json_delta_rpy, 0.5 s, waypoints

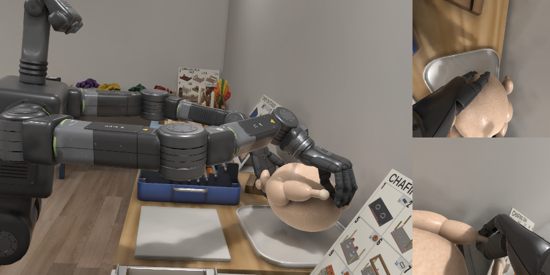R 731 -304 1019, 24 -23 -94, 68 -65 34, 0, tips 14 41 123, 22 54 126, 5 50 123, -13 48 122, -28 49 109. L 717 -66 1007, 49 -87 -5, -13 -13 98, 38, tips 69 -88 86, 33 -136 104, 6 -144 111, -22 -136 106, -47 -114 93. Base. Camera 182 -1161 1349, 24 95 -21, 97 -23 8

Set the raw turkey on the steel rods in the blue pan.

{"right": {"position": {"x": -11.1, "y": 13.7, "z": 68.4}, "rotation": {"roll": -0.5, "pitch": -4.1, "yaw": 0.9}, "thumb": {"thumb_x": 5.4, "thumb_y": 30.4, "thumb_z": -16.1}, "index": {"index_x": -4.0, "index_y": -23.9, "index_z": -11.1}, "middle": {"middle_x": 0.0, "middle_y": -5.0, "middle_z": -2.7}, "ring": {"ring_x": 1.2, "ring_y": -4.6, "ring_z": -2.1}, "little": {"little_x": -0.1, "little_y": -0.1, "little_z": 0.0}}, "left": {"position": {"x": -9.9, "y": -9.9, "z": 79.4}, "rotation": {"roll": -2.9, "pitch": -5.0, "yaw": -0.4}, "grip": 0.23, "thumb": {"thumb_x": 0.0, "thumb_y": -0.1, "thumb_z": -0.1}, "index": {"index_x": -1.0, "index_y": 15.6, "index_z": 11.4}, "middle": {"middle_x": -1.3, "middle_y": 13.1, "middle_z": 9.6}, "ring": {"ring_x": 2.1, "ring_y": 14.1, "ring_z": 10.2}, "little": {"little_x": -0.1, "little_y": 0.1, "little_z": 0.2}}, "base": {"forward": 0.0, "left": 0.2, "turn_left": 0.0}}
